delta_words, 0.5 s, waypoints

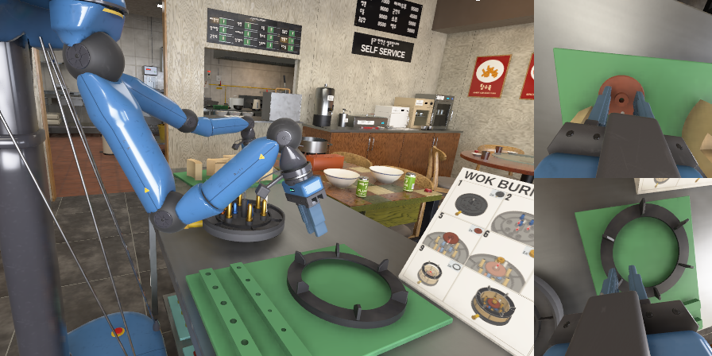R 133 292 651, 40 91 -4, 41 -21 -89, 22. L -48 373 1527, 17 98 11, 53 0 -85, 42. Base. Camera 1226, 2 27 96, 100 -7 0

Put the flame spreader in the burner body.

R up 1 open 1 L up 1 close 42 B500500500
